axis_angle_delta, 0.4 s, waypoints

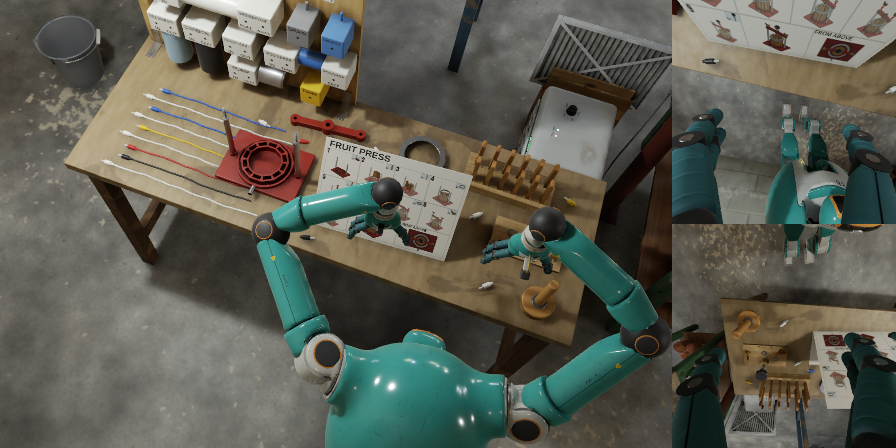R 345 -177 388, 6 -1 -100, 5 100 -1, 126, tips 0 -75 146, 12 74 147, -12 74 147. L 413 151 253, -1 0 -100, 0 -100 0, 126, tips 0 75 145, 12 -74 147, -12 -74 147. Base. Camera -309 169 1771, 44 6 -90, 18 -98 3

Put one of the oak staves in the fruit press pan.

right position: 5.3 -13.2 2.9; rotation: 0.00 -0.71 -0.70 23.9
left position: 0.0 0.0 0.1; rotation: -0.03 -0.99 -0.15 0.1
